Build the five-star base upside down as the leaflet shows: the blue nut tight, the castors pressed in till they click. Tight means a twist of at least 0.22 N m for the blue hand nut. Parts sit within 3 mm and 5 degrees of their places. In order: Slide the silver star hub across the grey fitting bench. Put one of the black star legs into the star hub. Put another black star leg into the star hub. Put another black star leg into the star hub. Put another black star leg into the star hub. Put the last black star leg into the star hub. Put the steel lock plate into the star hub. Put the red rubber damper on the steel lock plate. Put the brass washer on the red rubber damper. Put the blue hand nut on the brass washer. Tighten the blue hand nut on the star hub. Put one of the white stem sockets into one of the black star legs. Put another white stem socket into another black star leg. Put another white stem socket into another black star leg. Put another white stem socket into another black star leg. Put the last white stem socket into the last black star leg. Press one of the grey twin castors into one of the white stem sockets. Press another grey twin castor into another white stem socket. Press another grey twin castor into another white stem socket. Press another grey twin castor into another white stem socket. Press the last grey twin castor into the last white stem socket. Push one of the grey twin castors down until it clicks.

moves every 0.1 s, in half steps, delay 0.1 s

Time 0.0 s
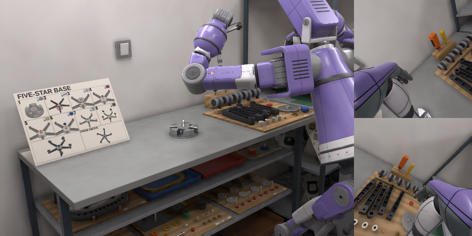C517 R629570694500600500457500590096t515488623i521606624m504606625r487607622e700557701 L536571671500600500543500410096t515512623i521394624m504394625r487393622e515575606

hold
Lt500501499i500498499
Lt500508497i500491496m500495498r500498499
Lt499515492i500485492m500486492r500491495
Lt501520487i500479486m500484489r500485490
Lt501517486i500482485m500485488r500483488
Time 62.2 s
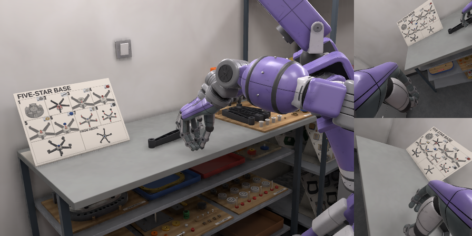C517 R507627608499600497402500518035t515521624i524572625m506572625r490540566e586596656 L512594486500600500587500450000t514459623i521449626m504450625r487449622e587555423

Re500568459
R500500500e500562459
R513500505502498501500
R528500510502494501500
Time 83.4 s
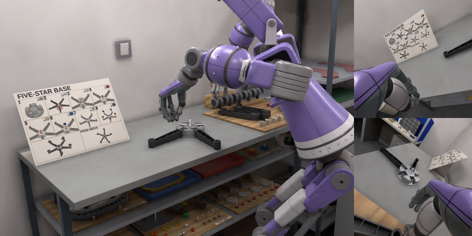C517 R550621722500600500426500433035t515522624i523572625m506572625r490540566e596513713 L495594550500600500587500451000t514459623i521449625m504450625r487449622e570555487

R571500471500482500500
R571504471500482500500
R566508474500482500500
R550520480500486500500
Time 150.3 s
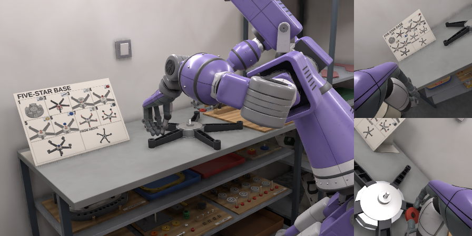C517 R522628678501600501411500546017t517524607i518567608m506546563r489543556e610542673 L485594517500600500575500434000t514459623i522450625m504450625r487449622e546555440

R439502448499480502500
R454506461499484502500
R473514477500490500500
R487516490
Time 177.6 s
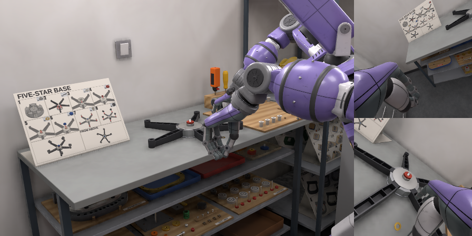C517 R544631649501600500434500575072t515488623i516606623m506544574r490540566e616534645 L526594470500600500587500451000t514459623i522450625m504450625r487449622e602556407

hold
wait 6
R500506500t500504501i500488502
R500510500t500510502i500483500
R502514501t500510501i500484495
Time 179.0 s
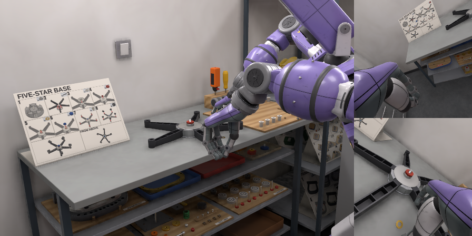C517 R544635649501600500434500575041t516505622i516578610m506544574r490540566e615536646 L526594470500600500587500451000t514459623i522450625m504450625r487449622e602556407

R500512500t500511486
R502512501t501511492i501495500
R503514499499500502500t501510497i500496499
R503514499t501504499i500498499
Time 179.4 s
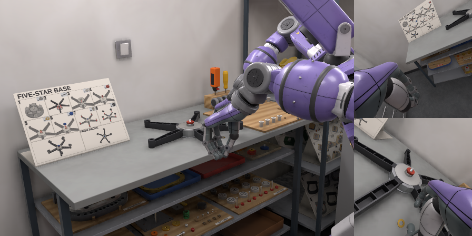C517 R544637649501600500434500575022t516519607i517569608m506544574r490540566e614538646 L526594470500600500587500451000t514459623i522450625m504450625r487449622e602556407

R503512499t500500499i500497499m500500498r500500499
R500512500t500499500i500499500m500499500r499500500
R500512500t500503500
R500512500m500500501r500500501
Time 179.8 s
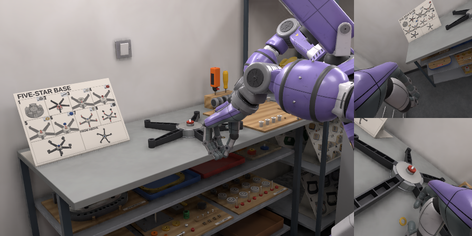C517 R545640649500600500434500575018t517522606i517567607m506543574r490540566e614540647 L526594470500600500587500451000t514459623i522450625m504450625r487449622e602556407

R501512498t500502500
R501512498t500502499i500497499m500501499r500500499
R503512499t501502500i500500501m500501500r500499500
Ri500499500m499500500r500500499
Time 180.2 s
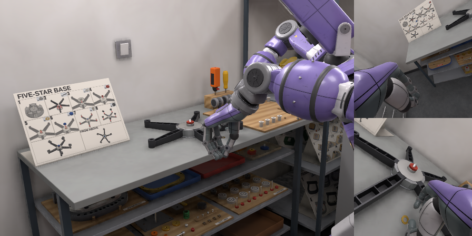C517 R545642649500600500434500575014t517526606i517566607m506544574r490540566e613541647 L526594470500600500587500451000t514459623i522450625m504450625r487449622e602556407

Ri500501501m500500501r500500501
R500500500i500501500
hold
R500502500
R500508500
R500516500
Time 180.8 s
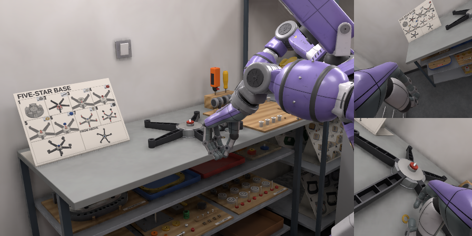C517 R545643649500600500434500575013t518527606i517567608m506544575r490540566e612542648 L526594470500600500587500451000t514459623i522450625m504450625r487449622e602556407

R500524500
R500526500
R500526500
R500524500
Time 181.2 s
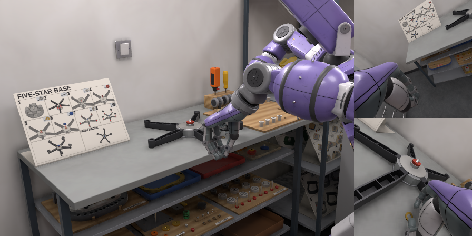C517 R545648649500600500434500575013t518527606i517567608m506544575r490540566e611545648 L526594470500600500587500451000t514459623i522450625m504450625r487449622e602556407

R500518500
R498512499
hold
R500502500
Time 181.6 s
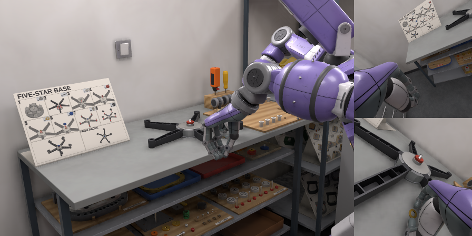C517 R545651649500600500434500575013t518527606i517567607m506544575r490540566e609548648 L526594470500600500587500451000t514459623i522450625m504450625r487449622e602556407

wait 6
R500502500i499500501
R500504500
hold
hold
Rt500503500i500498501
Rt500505500i501496501
hold
R503502499i501495500
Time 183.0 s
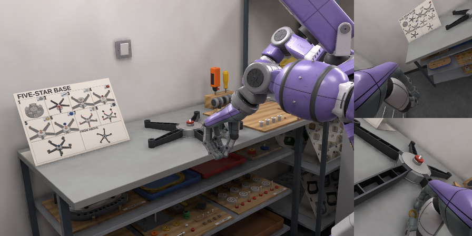C517 R545651649500600500434500575009t518530606i518564607m506544575r490540566e609548648 L526594470500600500587500451000t514459623i522450625m504450625r487449622e602556407

Rt500502500i500495500
hold
Rt500499500i500499500r500500499
R500504500t500501498i500498498m500500497r500500497
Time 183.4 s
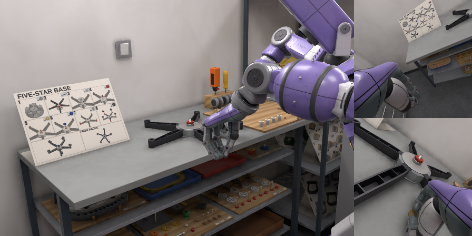C517 R545651649500600500434500575006t518531607i518561608m506544575r490540566e609548648 L526594470500600500587500451000t514459623i522450625m504450625r487449622e602556407

Rt500502498
R500502500t500504498i500496499m500500497r500500497
Rm500500497r500500497
Rt500503499m500500497
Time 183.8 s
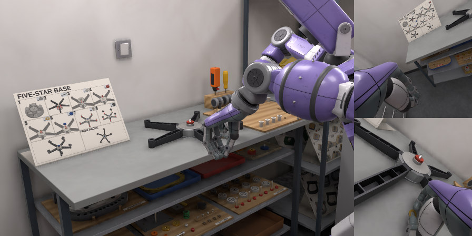C517 R545652649500600500434500575006t518532606i518561607m506544572r490540563e609548648 L526594470500600500587500451000t514459623i522450625m504450625r487449622e602556407

Ri501496499m500500497r500500497
Rm500500497r500501497
hold
Rm500500497r500501498
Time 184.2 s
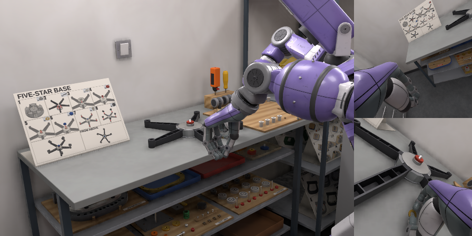C517 R545651649500600500434500575006t518532607i518561608m507544568r490541560e609548648 L526594470500600500587500451000t514459623i522450625m504450625r487449622e602556407

hold
hold
R500498500
R500492500
R500486500
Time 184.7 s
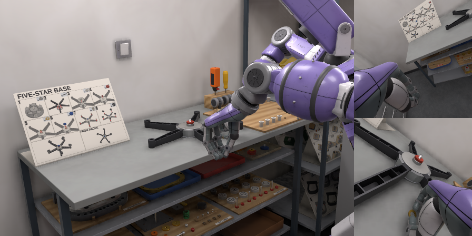C517 R545651649500600500434500575006t518532607i518561608m507544565r490541558e609548648 L526594470500600500587500451000t514459623i522450625m504450625r487449622e602556407

R498480499
R495464502
R491446505500498500500
R480432511500496500500
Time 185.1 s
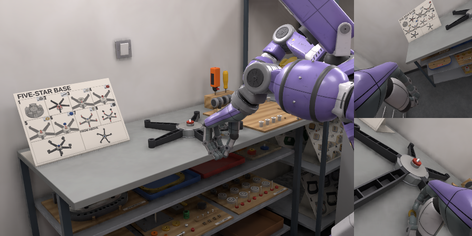C517 R545647649500600500434500575006t518532607i518561608m507544565r490541558e611545648 L526594470500600500587500451000t514459623i522450625m504450625r487449622e602556407

R464428519500492500500
R441436531500488500500
R427454539499486497500
R419476542499484497500e456506486
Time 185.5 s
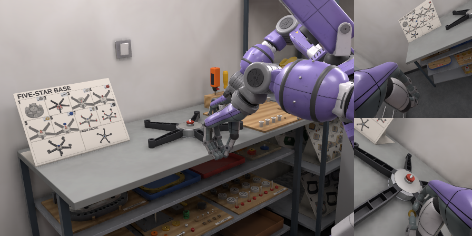C517 R537633653500600500430500572006t518532607i518561608m507544565r490541558e611535644 L526594470500600500587500451000t514459623i522450625m504450625r487449622e602556407

R414488544500482500500e459536500
R420498546499482502500e462546503
R423500543501484503500e457542495
R437504536501486503500
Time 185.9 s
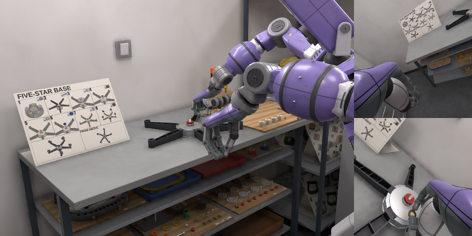C517 R520629662501600499422502563006t518532607i518561608m507544565r490541558e602540642 L526594470500600500587500451000t514459623i522450625m504450625r487449622e602555407

R451508527499490502500
R471514518500494500500
R485518509
R494514504
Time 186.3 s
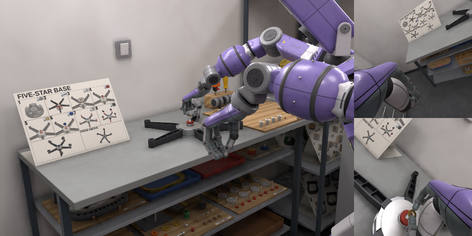C517 R509631668501600499417502556006t518532607i518561608m507544565r490541558e595548641 L526594470500600500587500451000t514459623i522450625m504450625r487449622e602556407

hold
hold
hold
hold
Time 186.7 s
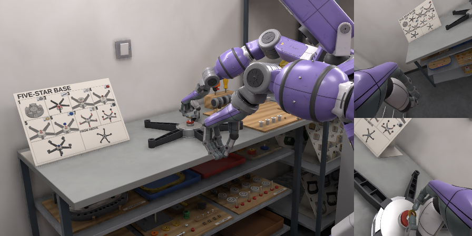C517 R509633668501600499417501556006t518532607i518561608m507544565r490541558e594549641 L526594470500600500587500451000t514459623i522450625m504450625r487449622e602556407

R502502501499500502500
R502506501
R502510501
R500512500
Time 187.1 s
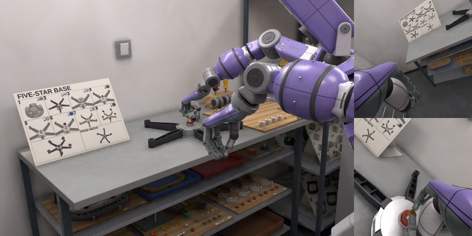C517 R509633668500600499417501556006t518532607i518561608m507544565r490541558e594549641 L526594470500600500587500451000t514459623i522450625m504450625r487449622e602556407

R500512500
R500512500
R500512500
R500508500
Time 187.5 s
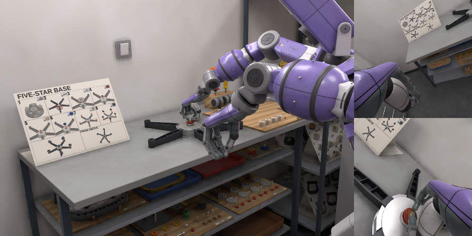C517 R509636668500600499417501556006t518532607i518561608m507544565r490541558e593550641 L526594470500600500587500451000t514459623i522450625m504450625r487449622e602556407

R500504500
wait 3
Rt500502499i500498499
Rt500499500i500499500
Ri500501500
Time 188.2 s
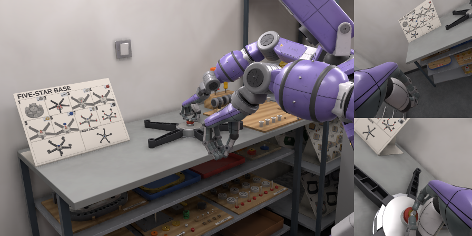C517 R509637668500600499417501556006t518532607i518561608m507544565r490541558e593551641 L526594470500600500587500451000t514459623i522450625m504450625r487449622e602556407

Rt500498500i500502500
Rt500497500i500503500
Rt500496500i499506500m500499504r500499504
Rm500500506r500499506
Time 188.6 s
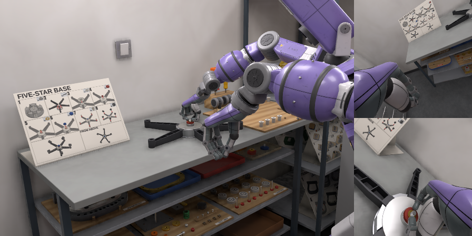C517 R509637668500600499417501556009t518530607i518562608m507544565r490541558e593551641 L526594470500600500587500451000t514459623i522450625m504450625r487449622e602556407

Rm500500506r500499506
Rm500500505r500500504
hold
R500494500m500500502r500500502
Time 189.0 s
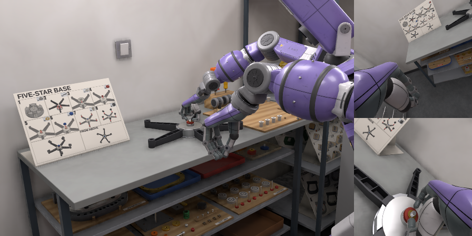C517 R509637668500600499417501556014t518527607i517567608m507543572r490540564e593551641 L526594470500600500587500451000t514459623i522450625m504450625r487449622e602556407

R500482500
R500466500
R500452500m500500501
R501448498
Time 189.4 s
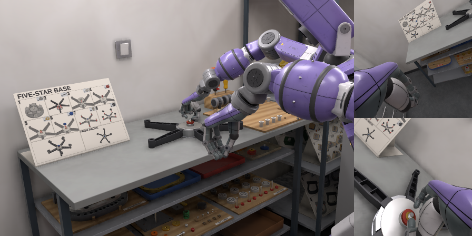C517 R509633668500600499417501556014t518526607i517567608m507543574r490540566e594549641 L526594470500600500587500451000t514459623i522450625m504450625r487449622e602556407

R501452498
R500468500
R500484500
hold
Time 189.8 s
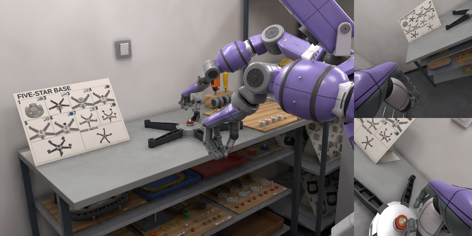C517 R509624668500600499417501556014t518526607i517567608m507543574r490540566e597545641 L526594470500600500587500451000t514459623i522450625m504450625r487449622e602556407

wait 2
Rt500498504i499504506m499500504
Rt500488513i500515515m499505522
Rt499474517i501529516m498528543
Rt500470512i504530508m499552543
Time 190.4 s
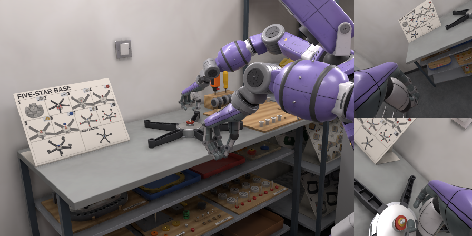C517 R509623668500600499417501556020t518523612i516574616m506543582r490540566e597544641 L526594470500600500587500451000t514459623i522450625m504450625r487449622e602556407

Rt499474503i506521501m500551526
Rt498486499i506509499m503537507
Rt498493499
Rm501507500
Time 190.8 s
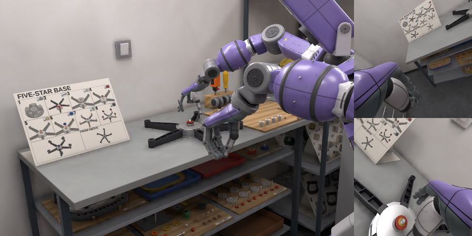C517 R509623668500600499417501556096t517490624i522606624m505599626r490540566e597544641 L526594470500600500587500451000t514459623i522450625m504450625r487449622e602556407

hold
R500498500t500507501i500498501m500497500
R502486501t500513502i500492501m500491500
R509474504500502500500t500516501i500488501m500489500
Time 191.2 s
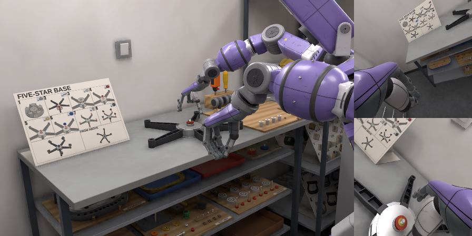C517 R509623668500600499417501556096t515492624i524604625m506604625r490540566e597544641 L526594470500600500587500451000t514459623i522450625m504450625r487449622e602556407

R531480513500506500500t500512500i500491500m500488500
R556492522500510500500t499510500i500495499m500488500
R580500532500514500500i500493499m500488500
R595500538500516500500t500506500i500491500m500495500e581488528
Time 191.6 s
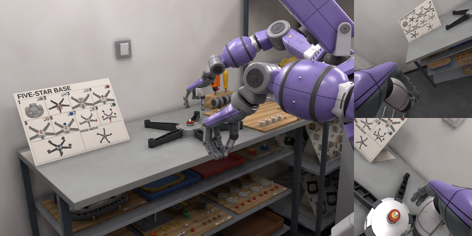C517 R517619671499600499420500560067t515508625i524592626m506588625r490540566e602541643 L526594470500600500587500451000t514459623i522450625m504450625r487449622e602556407

R602500541500518500500i500491500m500495500e594496529
R606500543501518498500t500504500i500502500m500498500r500500499
R605500540501518498500t500500499i500500499m500498500r501500500
R606500541499520497500t500500499i500499500r501500500
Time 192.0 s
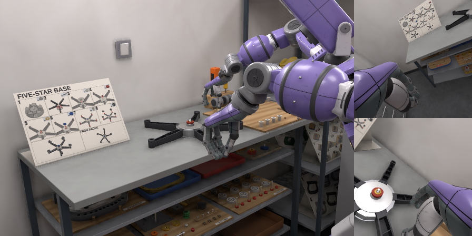C517 R538619680499600500429500570056t515513625i524585626m506582626r490540566e621540649 L526594470500600500587500451000t514459623i522450625m504450625r487449622e602555407

R606500541499520497500t500504500i500494500m500497500r500500499
R608502542501518498500t500500501i500497500m500499500r499500500e596522504
R606502541501518498500e580496491
R606500543501518498500t500498500r500500501e559466479
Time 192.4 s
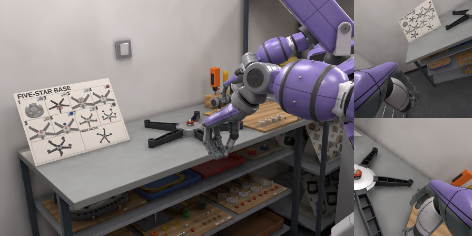C517 R560620688499600500439500579052t515514625i524581625m506581626r490540565e642545652 L526594470500600500587500451000t514459623i522450625m504450625r487449622e602555407

R606498543499520497500
R608498544499520497500
R608500544501520498500
R609500544501520498500
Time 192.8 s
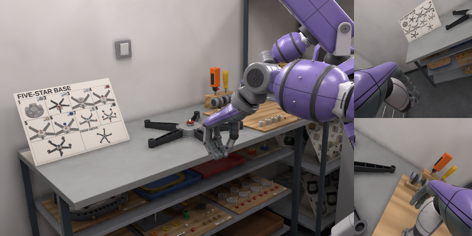C517 R582620697499600499450500586053t515513624i524581625m506581626r490540566e653537647 L526594470500600500587500451000t514459623i522450625m504450625r487449622e602555407

R608498544501518498500
R606498543501518498500
R606500543500520500500
R606500541500520500500
